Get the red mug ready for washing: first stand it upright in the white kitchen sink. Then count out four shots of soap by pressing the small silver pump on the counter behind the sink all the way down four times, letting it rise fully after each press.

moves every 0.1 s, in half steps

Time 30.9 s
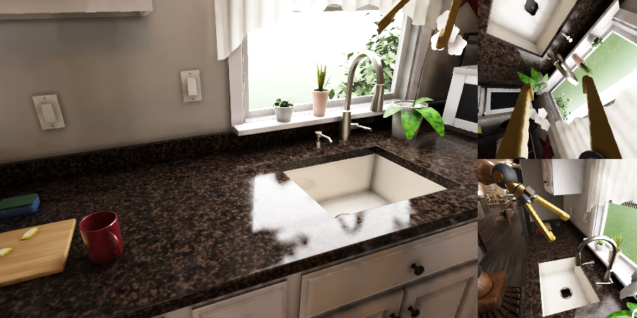C524 R618510486504570571413468537140

hold
R492502498499500502500
R482506495500502504500
R461514487500504509500
R437522481498504515500
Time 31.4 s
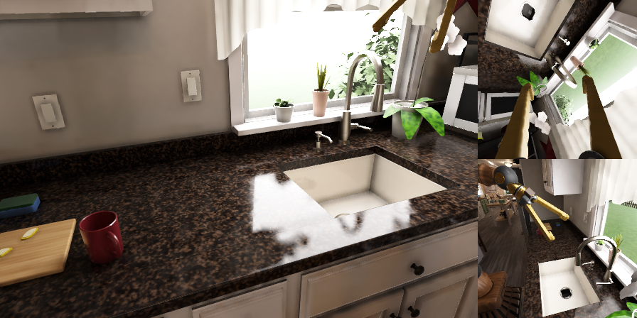C524 R614511485503571571415465538140

R416530473497506521500
R401536467494506527500
R396538464493506528500
R394540463493506528500
R394540460491506527500
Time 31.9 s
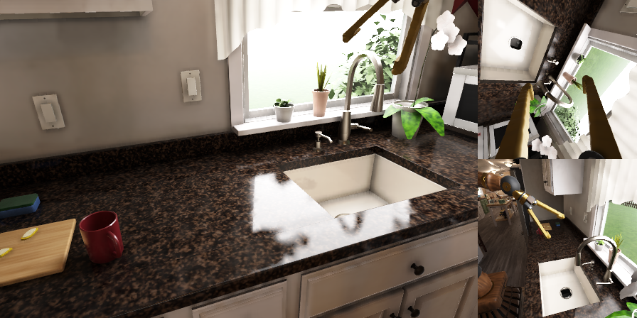C524 R586522475491573568429448547140

R394538460491506527500
R396538460490506526500
R396540460487506527500
R396542457487506527500
R396540457487506527500
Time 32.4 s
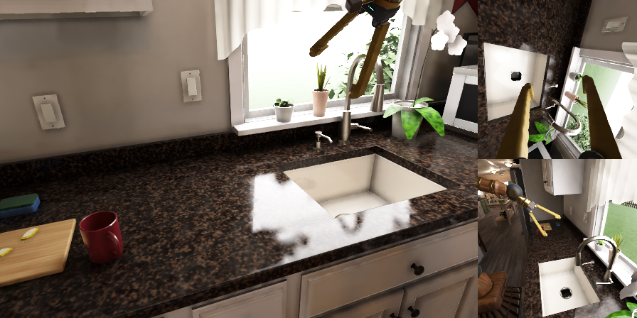C524 R560532465481575563444439556140

R397538458485506526500
R398540456484506523500
R397540455484506523500
R398540453483506522500
R399540452481506521500
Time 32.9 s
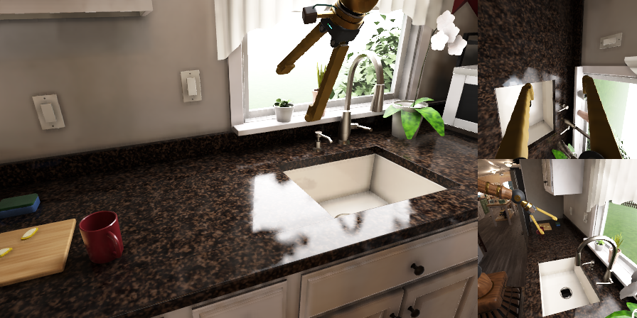C524 R530543451470578555464438569140

R400540453481506521500
R400540453481506521500
R401540451481508521500
R401538448480508519500
R401538448478508518500
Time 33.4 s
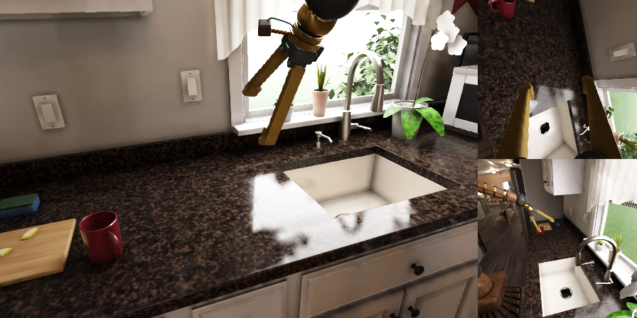C524 R503554438462581545481445582140

R402540449478508518500
R403540447479508516500
R403540447478510515500
R403540447478510515500
R403540445478510515500
